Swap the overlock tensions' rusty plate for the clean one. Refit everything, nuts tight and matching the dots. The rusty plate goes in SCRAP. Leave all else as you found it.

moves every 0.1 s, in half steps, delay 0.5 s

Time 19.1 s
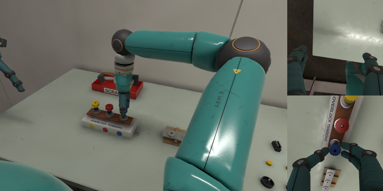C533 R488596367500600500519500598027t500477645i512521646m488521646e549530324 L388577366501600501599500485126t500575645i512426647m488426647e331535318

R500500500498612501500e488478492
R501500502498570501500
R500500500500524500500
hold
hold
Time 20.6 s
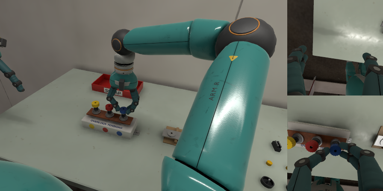C533 R488596367500600500600500505021t500480646i512518646m488518646e546524322 L388577366501600501599500485126t500575645i512426647m488426647e331535318

R501498502500382500500t500512496m500492498e505520509
R500498500503382500500t500513496i500493498
R500498500503382500500e507516505
R500500503500380500500
R498500501500380500500e502516506
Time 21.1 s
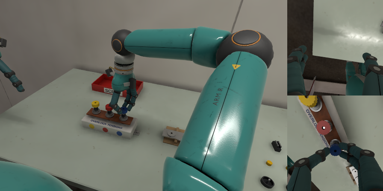C533 R488596367500600500542500591018t500481645i512516645m488516646e549530324 L388577366501600501599500485126t500575645i512426647m488426647e331535318

R498500501500380500500
R498498501500382500500e502516506
R498500501501382502500
R498500501503380500500e504516505
R499500498502380499500
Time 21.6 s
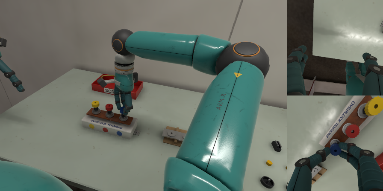C533 R489596367500600500437500577018t500481645i512516646m488516646e551535326 L388577366501600501599500485126t500575645i512426647m488426647e331535318

R499500498500380500500e501512504
R499500498500380500500
R499500498500382500500
R499500498500382500500e503514503
R499500498500380500500
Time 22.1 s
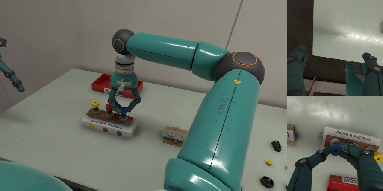C533 R489596367500600500401500488017t500482645i512516646m488516646e552539327 L388577366501600501599500485126t500575645i512426647m488426647e331535318

R500498497501380502500e503514503
R500498497501382502500
R500500497502390499500e501508502
R502500499502430499500
R502500499500474500500
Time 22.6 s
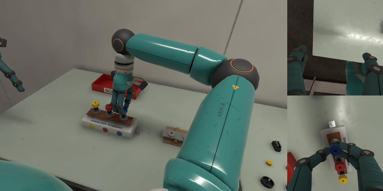C533 R488596367500600500478500402018t500482645i512516646m488516646e552544329 L388577366501600501599500485126t500575645i512426647m488426647e331535318

hold
hold
R502500499500504500500t500509497i500494498m500494498
R502500499500508500500t500503499i500498499m500498499
R502500499499518498500t500499500i500501500m500501500
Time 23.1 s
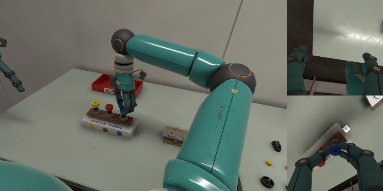C533 R488596367500600500561500420018t500482645i512516646m488516646e552546329 L388577366501600501599500485126t500575645i512426647m488426647e331535318

R502500499499536498500t500498500i500502500m500502500
R502500499500572500500t500498500i500504500m500503500
R500500500500602500500i500503500e499484496
R500500500500616500500
R500500500498618501500t500500499
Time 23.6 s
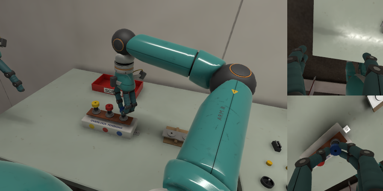C533 R488596367500600500559500420018t500481646i512516646m488517646e552546329 L388577366501600501599500485126t500575645i512426647m488426647e331535318

R500500500498618501500m500501500e500484494
R500500500499618498500
R500500500499620498500
R500500500498620501500i500501500e498482494
R500500500498620501500m500501500
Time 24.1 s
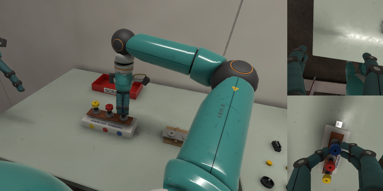C533 R488596367500600500480500402025t500478646i512520646m488520646e552543328 L388577366501600501599500485126t500575645i512426647m488426647e331535318

R500498500500618500500
R500500500500618500500e496482495
R500500500498618501500
R500500500497618500500e495480494
R500500500499620498500
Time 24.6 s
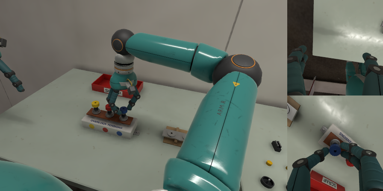C533 R488596367500600500403500476026t500478645i512520646m488520646e551539327 L388577366501600501599500485126t500575645i512426647m488426647e331535318

R500500500500618500500
R500500500500618500500e495482494
R500500500498618501500
R498498501498620501500e491476492
R500500500500620500500
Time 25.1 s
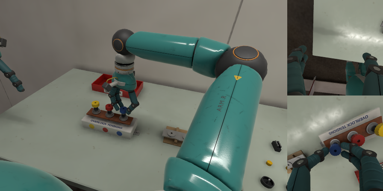C533 R489596367500600500436500576026t500478645i512521646m488521646e550534325 L388577366500600501599500485126t500575645i512426647m488426647e331535318

R500500500500618500500
R500500500497618500500e489478494
R500500500497618500500t500500501i500501501
R500500500500620500500
R500500500500612500500e489478491
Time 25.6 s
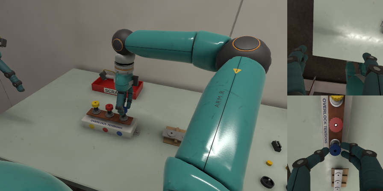C533 R488596367500600500531500595026t500478645i512521646m488521646e549530324 L388577366501600501599500485126t500575645i512426647m488426647e331535318

R500500500500568500500
R500500500500524500500
hold
hold
R500500500500498500500t500505500i500495500m500497501
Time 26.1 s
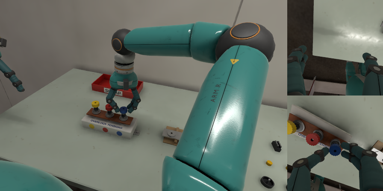C533 R488596367500600500600500503027t500477646i512522647m488521646e546523321 L388577366501600501599500485126t500575645i512426647m488426647e331535318

R500500500500494500500t500506500i500494500m500496501
R500500500500482500500m500495500
R500500500500464500500t500503499i500499499m500499499
R502500499500430500500t500507497i500497498m500497498e507512505
R502500499502398499500t500510495i500494497m500494497
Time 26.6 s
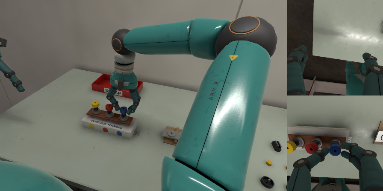C533 R488596367500600500599500483027t500477646i512522647m488521646e545522321 L388577366501600501599500485126t500575645i512426647m488426647e331535318

R502500499502384499500t500511496
R503500500500382500500t500512495i500493497m500492497e509522508
R503498500500380500500t500512495
R501498502501380502500t500513495i500492498m500492498e508518506
R501498502501382502500
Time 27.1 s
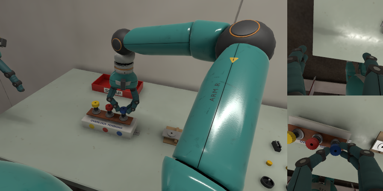C533 R488596367500600500597500524020t500481646i512517646m488518646e547525322 L388577366501600501599500485126t500575645i512426647m488426647e331535318

R501498502503382500500
R501498502502380499500e505518506
R501498502502382499500
R500498503500382500500e504516505
R500500503501380502500
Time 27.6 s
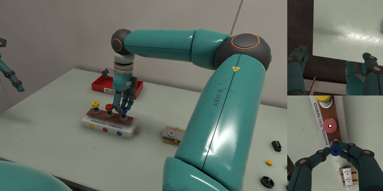C533 R488596367500600500521501598018t500482645i512516646m488518646e549531324 L388577366501600501599499485126t500575645i512426647m488426647e331535318

R500498503501380502500e504516505
R498498501500380500500
R498498501502382499500e500512506
R498500501503382500500
R497498500501380502500
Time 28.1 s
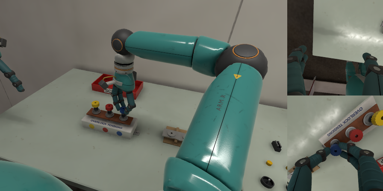C533 R489596367500600500421500562018t500482645i512516646m488518646e551536326 L388577366501600501599500485126t500575645i512426647m488426647e331535318

R497498500500380500500e500514506
R497500500500380500500
R499498498500382500500e501514504
R499498498501382502500
R499500498503380500500e500508503
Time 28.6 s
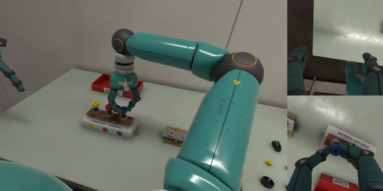C533 R489596367500600500410500456018t500482645i512516646m488518646e552541327 L388577366501600501599500485126t500575645i512426647m488426647e331535318

R500498497502380499500
R500498497500390500500
R500500497500432500500
R500500497500474500500
hold
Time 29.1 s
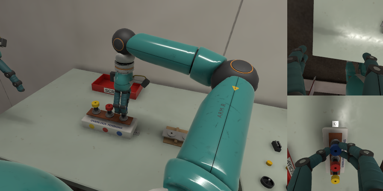C533 R488596367500600500501500400018t500482645i512516646m488518646e552544329 L388577366501600501599500485126t500575645i512426647m488426647e331535318

hold
R500500497500504500500t500510497i500494498m500494498
R500500497500508500500t500503499i500498499m500498499
R502498499500520500500t500499500i500501500m500501500
R502500499500538500500t500498500i500502500m500502500e502490496
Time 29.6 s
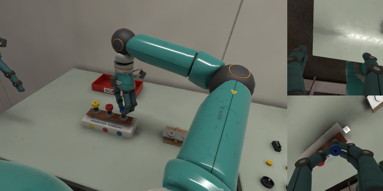C533 R488596367500600500561500421018t500482645i512516646m488518646e552547329 L388577366501600501599500485126t500575645i512426647m488426647e331535318

R502500499500570500500t500498500i500504500m500503500
R500500500500602500500i500503500
R500500500497616500500t500499499e499484496
R500500500497618500500
R500500500500620500500
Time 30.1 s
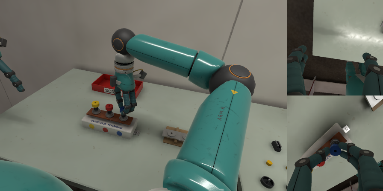C533 R488596367500600500552500415021t500480646i512516646m488519646e552546329 L388577366501600501599500485126t500575645i512426647m488426647e331535318

R500500500500620500500i500502500e498480494
R500500500498618501500
R500498500498618501500
R500500500499618498500e498482494
R500500500499620498500
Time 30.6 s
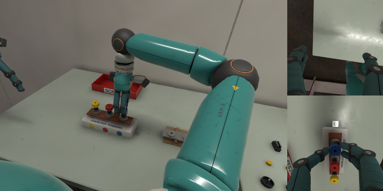C533 R488596367500600500459500409025t500478645i512519646m488521646e552543328 L388577366501600501599500485126t500575645i512426647m488426647e331535318

R500500500500620500500
R500500500498618501500e496484495
R500500500498618501500
R500500500500618500500e495480494
R500500500499618498500
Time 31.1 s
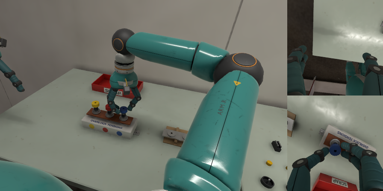C533 R489596367500600500400500497026t500478645i512521646m488521646e551538327 L388577366501600501599500485126t500575645i512426647m488426647e331535318

R500500500498620501500e493478492
R500500500498620501500
R500498500500618500500
R500500500500618500500e492480494
R500502500497618500500
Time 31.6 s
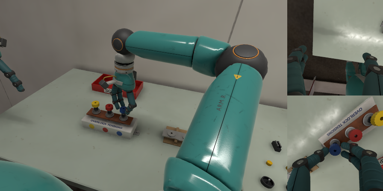C533 R489596367500600500454500589027t500477645i512521646m488521646e550533325 L388577366501600501599500485126t500575645i512426647m488426647e331535318

R500500500500618500500e489474491
R500500500500620500500
R500498500500620500500
R500500500498610501500e488478492
R500500500500568500500
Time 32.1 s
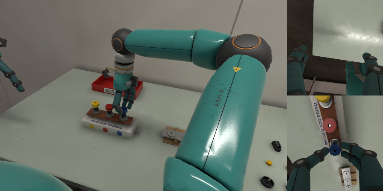C533 R489596367500600500560500580027t500477645i512521646m488521646e548528323 L388577366501600501599500485126t500575645i512426647m488426647e331535318

R500500500500524500500
hold
hold
R500500500500498500500t500503500i500497500m500496500
R500500500500494500500t500504500i500496500m500495500
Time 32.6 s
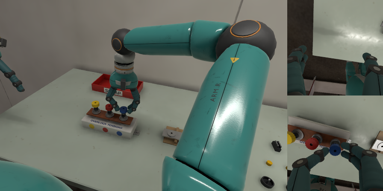C533 R488596367500600500600500494027t500477645i512521646m488521646e546522321 L388577366501600501599500485126t500575645i512426647m488426647e331535318

R500500500500482500500
R501500502500464500500t500499500i500499500m500499500
R500500500500430500500t500504499i500498500m500497499
R500500500500398500500t500509497i500495498m500494498e509520508
R502500499502384499500
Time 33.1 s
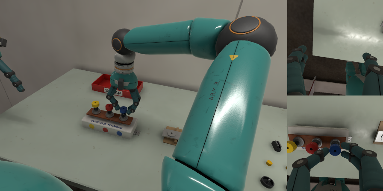C533 R488596367500600500599500484026t500478645i512521646m488521646e546522321 L388577366501600501599500485126t500575645i512426647m488426647e331535318

R500500500502382499500t500509497i500494498m500494498e508518506
R501500502500382500500t500509497i500494498
R501498502501380502500t500510497m500494498e510518505
R501498502501380502500i500494498
R501500502502380499500t500511496m500493498
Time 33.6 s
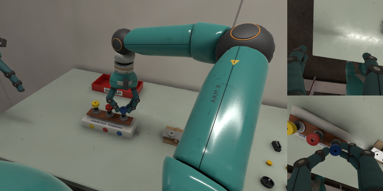C533 R488596367500600500589500545019t500480645i512517646m488516646e548526323 L388577366501600501599500485126t500575645i512426647m488426647e331535318

R501500502502382499500t500512495i500492497m500492497e505518506
R501500502501382502500
R501498502501382502500e504514505
R501498502502380499500
R500498500502380499500
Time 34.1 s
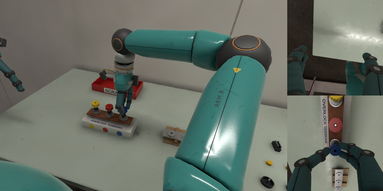C533 R488596367500600500498500600018t500481645i512516646m488516646e550532325 L388577366501600501599500485126t500575645i512426647m488426647e331535318

R498498501500382500500e502516506
R498498501500382500500
R500498500501380502500e501512504
R500498500501380502500
R500498500503382500500
